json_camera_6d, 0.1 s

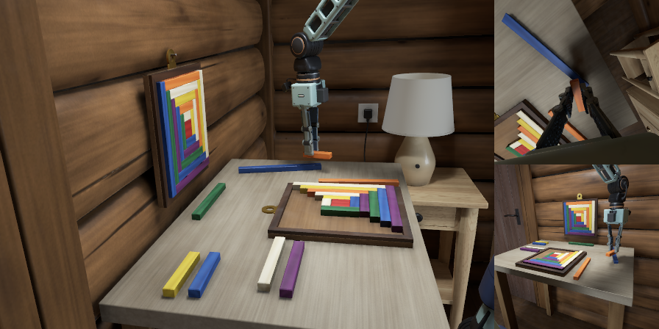R 182 -51 1221, 9 95 29, 54 -29 79, 19. Base. Camera 403, -5 -95 -30
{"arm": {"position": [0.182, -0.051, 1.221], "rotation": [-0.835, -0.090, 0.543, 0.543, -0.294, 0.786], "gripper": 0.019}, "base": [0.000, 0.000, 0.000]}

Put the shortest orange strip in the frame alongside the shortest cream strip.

{"arm": {"position": [0.177, -0.041, 1.187], "rotation": [-0.736, -0.108, 0.668, 0.666, -0.287, 0.689], "gripper": 0.013}, "base": [0.000, 0.000, 0.000]}
